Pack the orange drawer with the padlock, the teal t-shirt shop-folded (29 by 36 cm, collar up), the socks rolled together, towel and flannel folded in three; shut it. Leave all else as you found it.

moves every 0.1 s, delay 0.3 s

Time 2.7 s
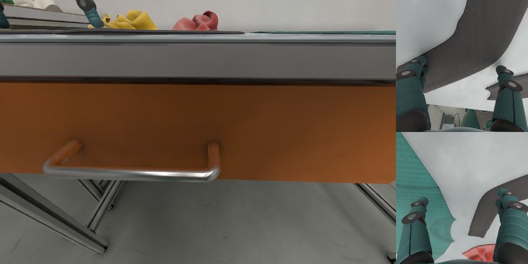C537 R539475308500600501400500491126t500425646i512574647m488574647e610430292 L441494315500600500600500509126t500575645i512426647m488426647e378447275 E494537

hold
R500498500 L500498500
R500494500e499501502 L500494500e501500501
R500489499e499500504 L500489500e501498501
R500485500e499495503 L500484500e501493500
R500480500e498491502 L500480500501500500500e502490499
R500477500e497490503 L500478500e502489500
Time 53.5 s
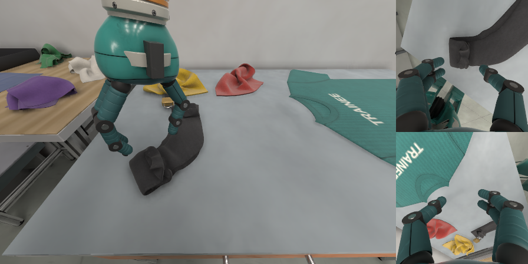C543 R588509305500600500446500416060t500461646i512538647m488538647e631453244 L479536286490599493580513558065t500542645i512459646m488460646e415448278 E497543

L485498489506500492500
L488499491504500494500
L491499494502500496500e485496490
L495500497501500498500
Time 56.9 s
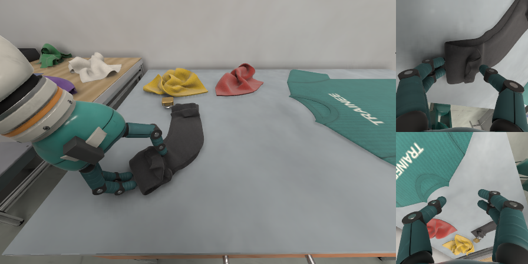C543 R588509305500600500446500416060t500461646i512538647m488538647e631453245 L475553282531592523575462554064t500542645i512460646m488460646e389466264 E497543

hold
Li500499500
Lt500493500i500506500m500507500
Lt500488500i500512500m500512500
L501501500t500488500i500512500m500512500
L501501500t500488500i500512500m500512500
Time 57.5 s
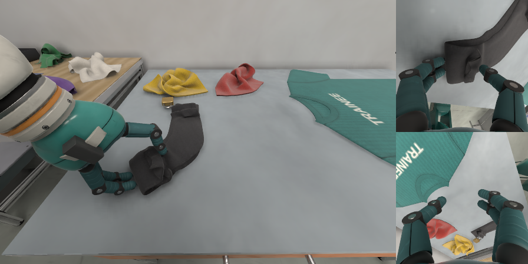C543 R588509305500600500446500416060t500461646i512538647m488538647e631453245 L475553282531592523574461554063t500541645i512460647m488460646e389466264 E497543

Lt500488500i500512500m500512500
L500501501t500496500i500502500m500502500
Lt500487496i500511497m500510497
L500502500t500478491i500518494m500518494
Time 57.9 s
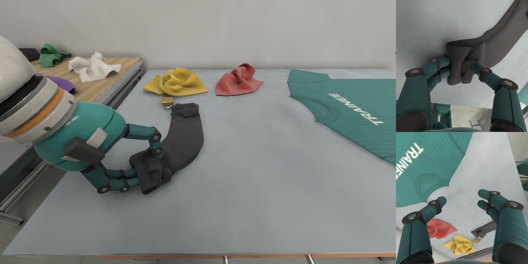C543 R588509305500600500446500416060t500461646i512538647m488538647e631453245 L475553282531592523574461554037t500527645i512473647m488473646e389466264 E497543

Lt500474488i500522492m500522492
L500501500t500481491i500517494m500517494
L500501500t500488496i500511497m500511497
Lt500493498i500507499m500507499
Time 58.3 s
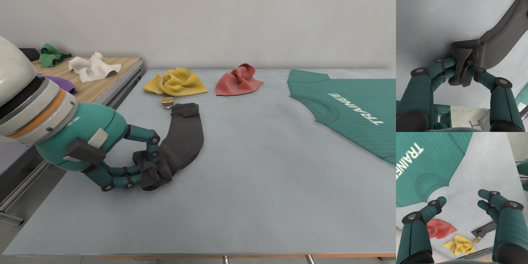C543 R588509305500600500446500416060t500461646i512538647m488538647e631453245 L475554282531592523574461554003t500508640i512488643m488488643e389467264 E497543

L501501500t500497500i500504500m500504500
L501502501t500499501i500503500m500502500
Lt500501501i500501500m500501500
L500501500t500501501m500500501
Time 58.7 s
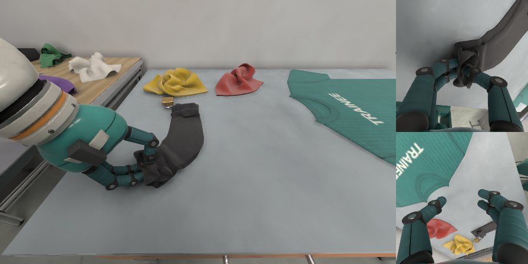C543 R588509305500600500446500416060t500461646i512538647m488538647e631453245 L475554282531592523574461554003t500509641i512489644m488489644e389467264 E497543

L500501500t500502501i500500501
L500501500i500499501m500499501
L500501500t500502501
hold
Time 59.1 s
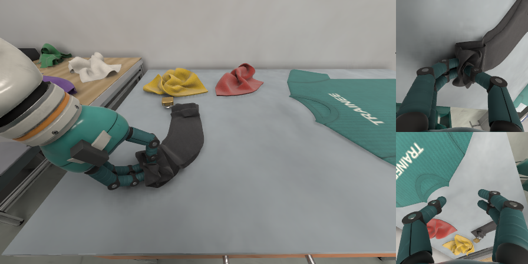C543 R588509305500600500446500416060t500461646i512538647m488538647e631453245 L475555282531592523574461554008t500512644i512487646m488487646e389468264 E497543

Lt500502501
Li500499500m500499500
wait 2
Lt500496499i500503499m500503499
Lt500488495i500510497m500510497
Lt500479490i500517493m500517493
Lt500478487i500519491m500518491
Lt500478488m500517492
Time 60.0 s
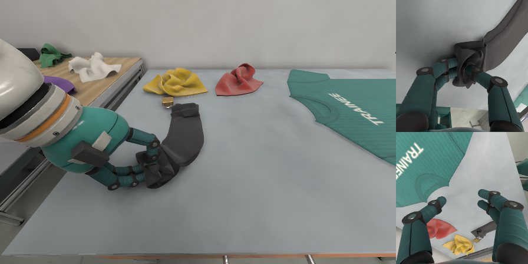C543 R588509305500600500446500416060t500461646i512538647m488538647e631453245 L475555282531592523574461554005t500511644i512489646m488489645e389468264 E497543

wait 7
L500498500499500502500
L501495500497500504500
L501492500496500506500
L501489500494500507500
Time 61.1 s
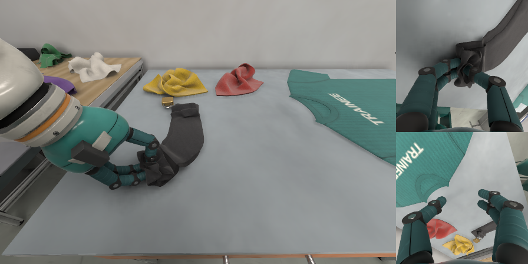C543 R588509305500600500446500416060t500461646i512538647m488538647e631453245 L475555282530593522575462555001t500509643i512491645m488491645e390467264 E497543

L501488501493500509500
L502488501493500510500
L502489501492499510500m500517492
L501490501492499510500
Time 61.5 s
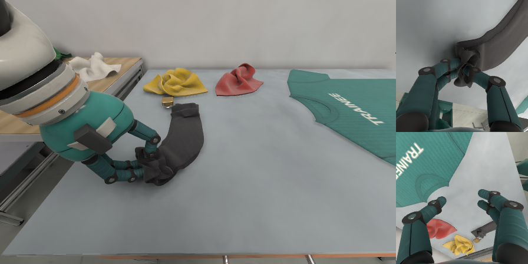C543 R588509305500600500446500416060t500461646i512538647m488538647e631453245 L475550282520597515578475557001t500508643i512491645m488490645e396461269 E497543

L502492501492498509500e521488511
L504493502492496509500
L505493504492496509500
L506493505492496508500
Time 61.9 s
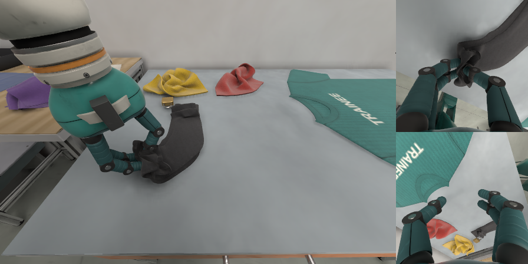C543 R588509305500600500446500416060t500461646i512538647m488538647e631453245 L475546282505600504579494561001t500508643i512491645m488490645e405455274 E497543

L507494506492496508500
L508495506492496509500
L509495507492496509500
L509496507493496509500m500518492
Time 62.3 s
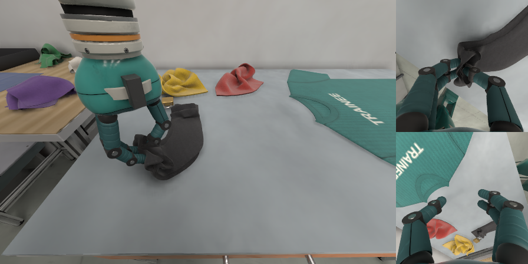C543 R588509305500600500446500416060t500461646i512538647m488538647e631453245 L478543284492599491575511566000t500508643i512490645m488490645e415454278 E497543

L508498507493496508500
L507499507492496508500
L506500508492495508500i500518491
L506502508492494507500
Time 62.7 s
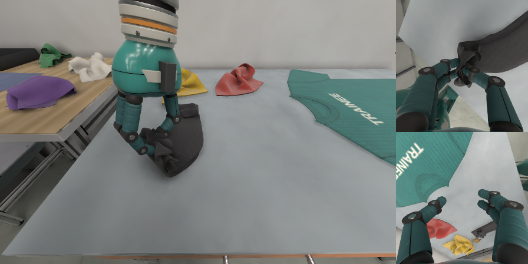C543 R588509305500600500446500416060t500461646i512538647m488538647e631453245 L481541287479595478567531568000t500507643i512490645m488490645e426455281 E497543

L506503508491494506500
L505504509491494506500
L505505510492494507500
L505506510492495507500
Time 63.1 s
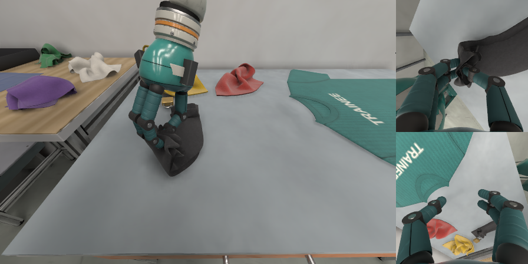C543 R588509305500600500446500416060t500461646i512538647m488538647e631453245 L484542291472589463556546568000t500507643i512490645m488490646e436460283 E497543

L505506509492495506500
L504506508493495505500
L503506507495496504500
L502505505496497503500i500519491
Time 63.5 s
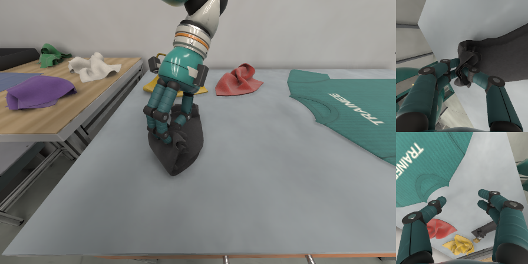C543 R588509305500600500446500416060t500461646i512538647m488538647e631453245 L486544294467581452546558567000t500507642i512490645m488490646e448467283 E497543

hold
hold
Lt500481489
hold
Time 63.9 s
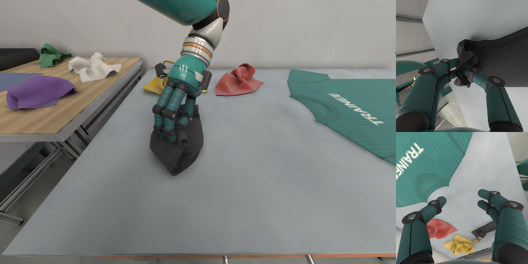C543 R588509305500600500446500416060t500461646i512538647m488538647e631453245 L487545296466576445541564565000t500507642i512490646m488490646e455472281 E497543

L500500501
L500501502501499500500
L501502502501498500500
L501504503502497499500
L502506504502496499500
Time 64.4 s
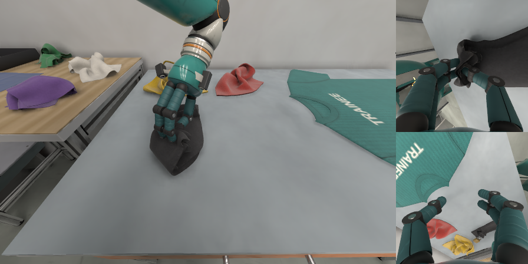C543 R588509305500600500446500416060t500461646i512538647m488538647e631453245 L487546296467577446540564566000t500507642i512490646m488490646e455472281 E497543

L502507506503495499500
L503507506503495498500
L502506506503496498500
L502506505503496499500
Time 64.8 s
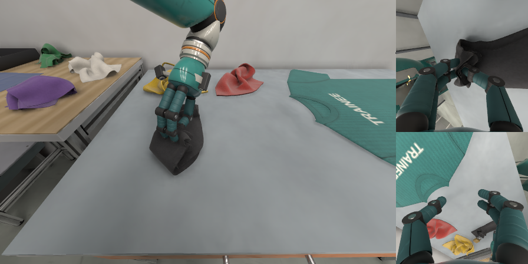C543 R588509305500600500446500416060t500461646i512538647m488538647e631453245 L487548298471579446537561570000t500507642i512490646m488490646e455473281 E497543

L501505504502496499500
L501503503502497499500
hold
hold
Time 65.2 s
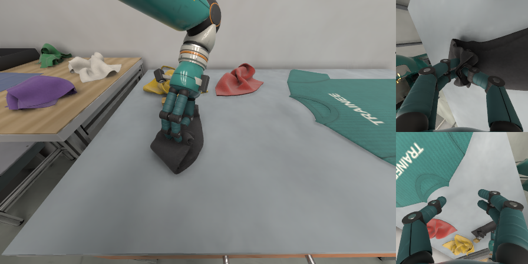C543 R588509305500600500446500416060t500461646i512538647m488538647e631453245 L488551300476582448534558574000t500507642i512490646m488490646e454474281 E497543

hold
L500501500
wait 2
L501499500t500482490i500517492m500517492
L501499501t500494496i500507496m500507496
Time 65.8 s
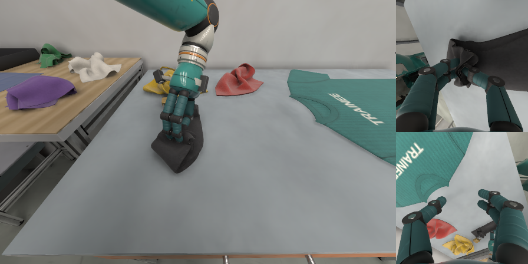C543 R588509305500600500446500416060t500461646i512538647m488538647e631453245 L488551301477582449534557575000t500507642i512490646m488490646e454474281 E497543

Lt500510502i500493500m500493500
L500499501t500518503i500486501m500486501
Lt500519503i500485501m500485501
L501499501t500513502i500490501m500490501
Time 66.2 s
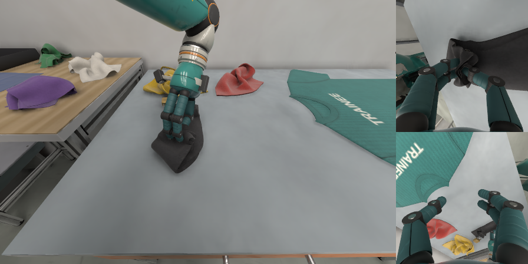C543 R588509305500600500446500416060t500461646i512538647m488538647e631453245 L489551301477583449534556575003t500509642i512489645m488489645e454474281 E497543

L501499501t500504500i500496500m500496500
L501498501
Lt500499500i500501500m500501500
L500499501t500497500i500502500m500502500
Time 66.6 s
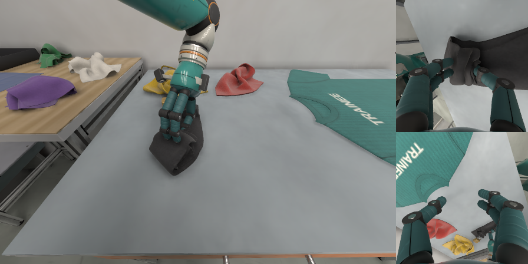C543 R588509305500600500446500416060t500461646i512538647m488538647e631453245 L489550302477583449534557575034t500526645i512476647m488476647e455474281 E497543

Lt500493499i500506499m500506499
Lt500489497i500509498m500509498
Lt500493498i500506499m500506499
hold
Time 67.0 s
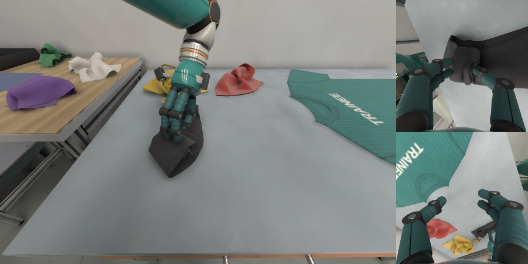C543 R588509305500600500446500416060t500461646i512538647m488538647e631453245 L489550302477582449534557575029t500523645i512478646m488477646e455474281 E497543

Lt500501501
Li500500501m500500501
Lt500502502i500499501m500499501
hold
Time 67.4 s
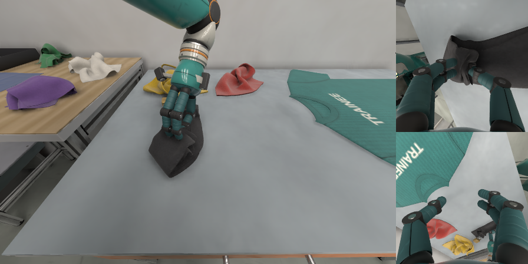C543 R588509305500600500446500416060t500461646i512538647m488538647e631453245 L489550302477583449534557575018t500518644i512483646m488483646e455474281 E497543

L501498501t500503501i500498501m500498501
L502494503502500499500t500510501i500490501m500490501
L503489506505500497500t500519501i500481501m500481501
L502484508508500496500t500521500i500479500m500479500
L502482507510501496500
L501483504511501495500
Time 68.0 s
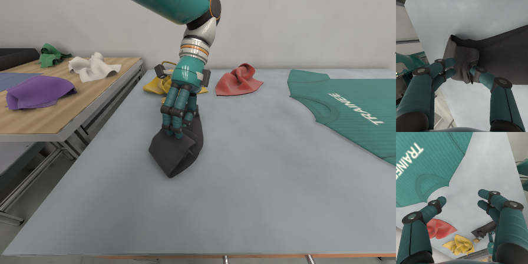C543 R588509305500600500446500416060t500461646i512538647m488538647e631453245 L490547304479586453535552578043t500531646i512471647m488471647e453471282 E497543

L500485500511501495500
L499487497510501495500
L498488496510501494500
L497489494511502494500
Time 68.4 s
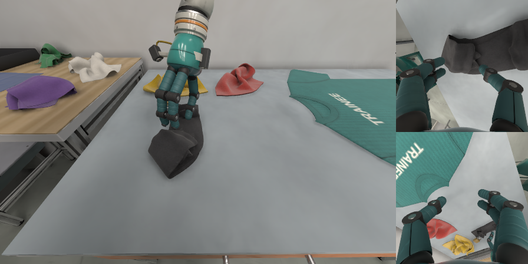C543 R588509305500600500446500416060t500461646i512538647m488538647e631453245 L490540306484593466539537584065t500542646i512460647m488460647e443461283 E497543

L497489492511502495500
L496490490511501495500
L495491488511501495500
L494493485510502495500e477482492
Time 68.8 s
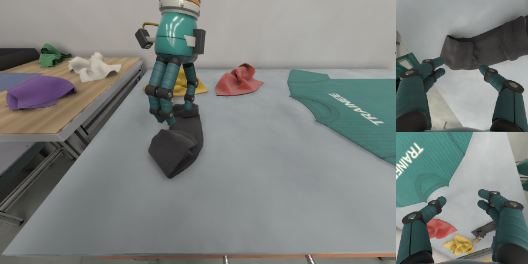C543 R588509305500600500446500416060t500461646i512538647m488538647e631453245 L490536303491598482544520588066t500542645i512460647m488459647e431453282 E497543

L493495483510502495500
L492496482510501495500
L492499482508501496500
L494499486506501497500
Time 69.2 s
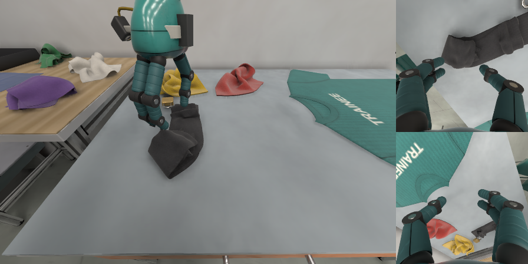C543 R588509305500600500446500416060t500461646i512538647m488538647e631453244 L487532297500600501547499588066t500542645i512460647m488459647e421445279 E497543

L497499491504501498500
L499500496
hold
hold
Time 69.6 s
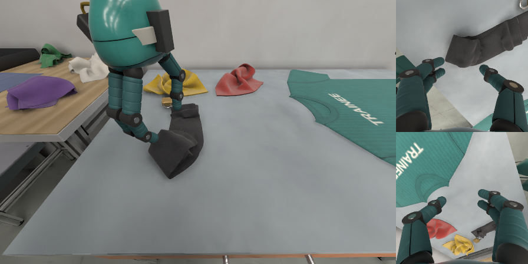C543 R588509305500600500446500416060t500461646i512538647m488538647e631453245 L485532291505599509549490587066t500542645i512460647m488459647e415442276 E497543

hold
L498501498501502499500t500495500i500505500m500505500
L495504496503504497500
L493507495505506496500t500495500i500505500m500505500
L492510495507508495500t500495500i500505500m500505500
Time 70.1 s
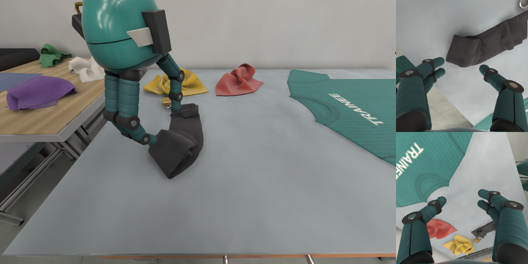C543 R588509305500600500446500416060t500461646i512538647m488538647e631453245 L485532291505599509549490587066t500542645i512460647m488459647e414443276 E497543

L492512495508509493500t500497500i500502500m500502500
L493514495508510493500t500488498i500509499m500509499
L495515496508511493500t500496499i500504499m500504499
L496516497509511493500t500487497i500511498m500511498e482515492
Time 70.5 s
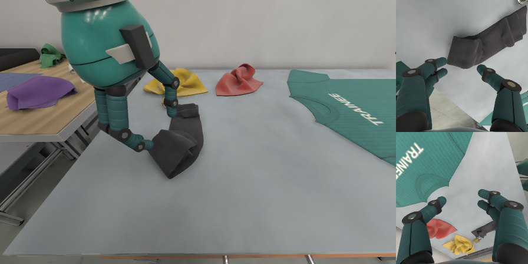C543 R588509305500600500446500416060t500461646i512538647m488538647e631453245 L482536289513598516557479580053t500536646i512465647m488465647e406446273 E497543

L497517498509510493500t500504501i500498500m500498500e484517492
L498518500508509494500
L501517501505505496500
L502517502
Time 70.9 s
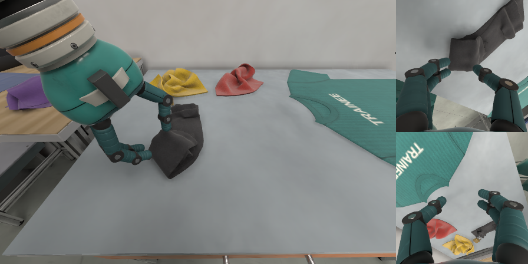C543 R588509305500600500446500416060t500461646i512538647m488538647e631453245 L480542288527593525566463566036t500526644i512473646m488473646e398452270 E497543

L503514503
L503510503
L502505501
hold
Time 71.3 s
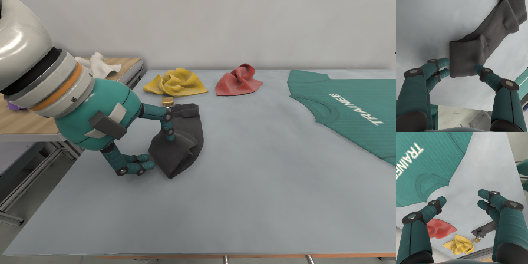C543 R588509305500600500446500416060t500461646i512538647m488538647e631453245 L481550288533590528568456559047t500533645i512469646m488469646e397460269 E497543

hold
L500501500
L500502501
L500503501
L500503501
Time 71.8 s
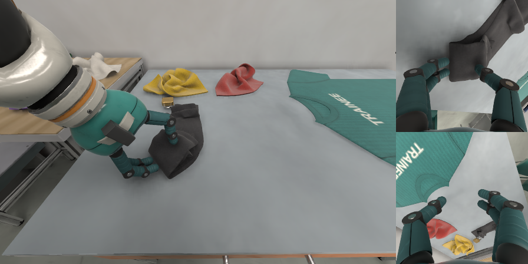C543 R588509305500600500446500416060t500461646i512538647m488538647e631453245 L481552289533590529568456559047t500533645i512469646m488468646e397461270 E497543

L500503500
L500503500
L500504500
L500504501
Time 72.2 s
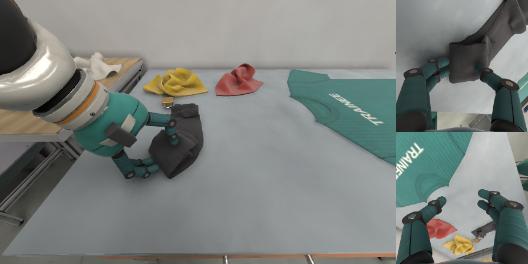C543 R588509305500600500446500416060t500461646i512538647m488538647e631453245 L481553289533590529568456559047t500533645i512469646m488468646e397462270 E497543

hold
L500500500i500499501m500499501
Li500498501
hold
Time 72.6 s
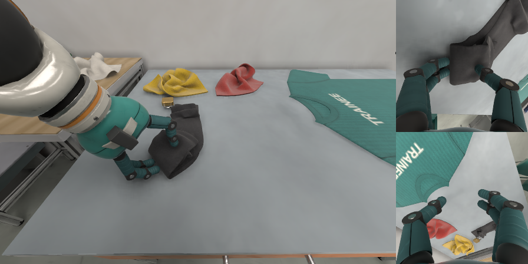C543 R588509305500600500446500416060t500461646i512538647m488538647e631453245 L481554289533590529568457559047t500533645i512469646m488469646e397463270 E497543

Lm500498501
Li500498501
hold
Lt500495500i500504500m500505500
L501501500i500505500
L501502501t500495500i500505500m500506500
L502501502t500495500i500505500m500506500
Lt500495500i500505500m500506500
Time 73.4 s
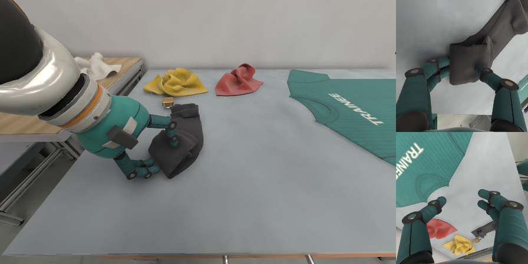C543 R588509305500600500446500416060t500461646i512538647m488538647e631453245 L482554289533590528568457559040t500529645i512472647m488472647e398463270 E497543

L502501501t500495500i500505500m500506500
Lt500495500i500505500m500506500
L501501501t500495500i500505500m500506500
L501501502t500495500i500505500m500506500
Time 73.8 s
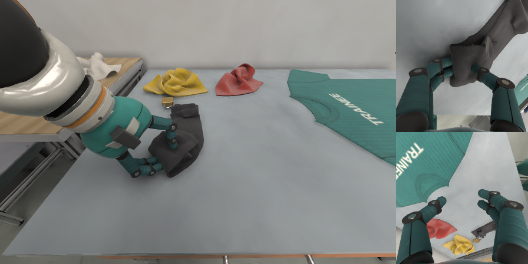C543 R588509305500600500446500416060t500461646i512538647m488538647e631453245 L482554289533590529568457559030t500524645i512477647m488478647e398464270 E497543

L502501502t500495500i500505500m500506500
L502501501t500495500i500505500m500506500
L501501501t500495500i500505500m500506500
L501501501t500495500i500506500m500506500
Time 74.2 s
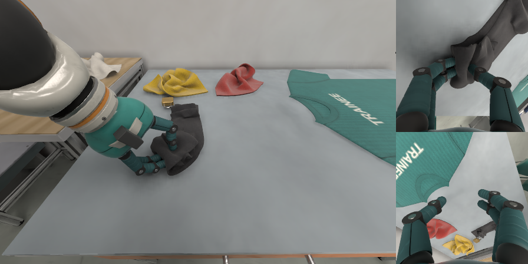C543 R588509305500600500446500416060t500461646i512538647m488538647e631453245 L483555290533590529568457559018t500519646i512482647m488485647e399464271 E497543

L501501501t500494500i500506500m500507500
L501502501t500494499i500506499m500507499
L502502501t500493499i500506499m500508499
Lt500498499i500507499m500508498
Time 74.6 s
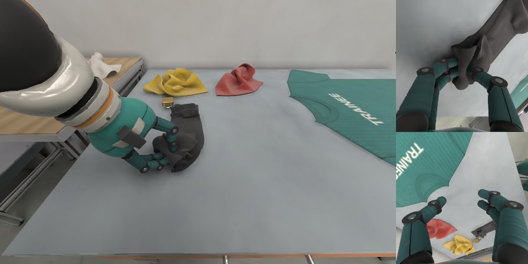C543 R588509305500600500446500416060t500461646i512538647m488538647e631453245 L483555291533590529568456559008t500514646i512488647m488490648e399465271 E497543

Lm500509499
Li500507499m500503498
Li500507499m500502498
Li500507499
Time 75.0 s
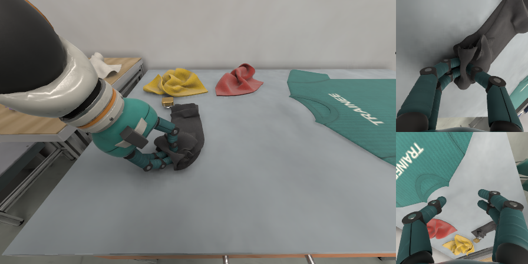C543 R588509305500600500446500416060t500461646i512538647m488538647e631453245 L484556291533590529568456559007t500516647i512492647m488494649e400465271 E497543

Li500503498m500504498
Lt500486494i500510495m500512495
Lt500476488i500517491m500519491
Lt500469483i500522488m500524487
hold
Lt500472484
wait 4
L501498501498500502500
L501496502496499503500
L502493502495498505500
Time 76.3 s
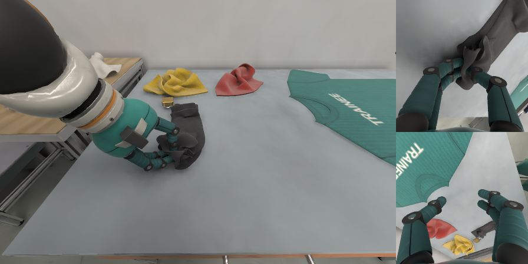C543 R588509305500600500446500416060t500461646i512538647m488538647e631453245 L484556291533590529568456559002t500514646i512495647m488495647e400465271 E497543

L503492503494497507500
L503491504492496508500
L503491504491496509500
L504491504491497509500e524483509
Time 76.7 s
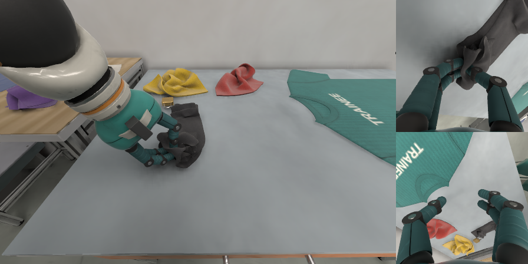C543 R588509305500600500446500416060t500461646i512538647m488538647e631453245 L484553292525594523569466564002t500513645i512494647m488495647e405460274 E497543

L504492504491496508500e523486508
L503493505491495507500
L503495505491494507500t500473485
L504494506492493506500
